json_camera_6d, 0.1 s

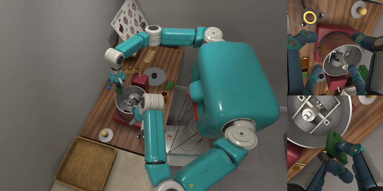R -142 -51 885, -3 60 80, -94 -29 18, 18, tips 0 24 85, 8 0 123, 0 55 124, -8 0 123. L -20 114 735, -24 41 88, -78 46 -42, 73, tips 0 43 123, 43 0 123, 0 -43 123, -43 0 123. Base. Camera 1885, -5 -52 -85
{"right": {"position": [-0.142, -0.051, 0.885], "rotation": [-0.339, 0.748, -0.571, -0.940, -0.290, 0.179], "gripper": 0.018, "thumb": [0.000, 0.024, 0.085], "index": [0.008, 0.000, 0.123], "middle": [0.000, 0.055, 0.124], "ring": [-0.008, 0.000, 0.123]}, "left": {"position": [-0.020, 0.114, 0.735], "rotation": [0.580, 0.787, -0.209, -0.779, 0.461, -0.425], "gripper": 0.073, "thumb": [0.000, 0.043, 0.123], "index": [0.043, 0.000, 0.123], "middle": [0.000, -0.043, 0.123], "ring": [-0.043, 0.000, 0.123]}, "base": [0.000, 0.000, 0.000]}

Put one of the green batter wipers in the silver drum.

{"right": {"position": [-0.143, -0.038, 0.914], "rotation": [-0.365, 0.787, -0.498, -0.930, -0.284, 0.232], "gripper": 0.019, "thumb": [0.000, 0.024, 0.085], "index": [-0.005, 0.000, 0.116], "middle": [0.000, 0.055, 0.123], "ring": [0.006, 0.000, 0.115]}, "left": {"position": [-0.019, 0.114, 0.735], "rotation": [0.581, 0.787, -0.208, -0.779, 0.463, -0.424], "gripper": 0.073, "thumb": [0.000, 0.044, 0.123], "index": [0.044, 0.000, 0.123], "middle": [0.000, -0.043, 0.123], "ring": [-0.044, 0.000, 0.123]}, "base": [0.000, 0.000, 0.000]}
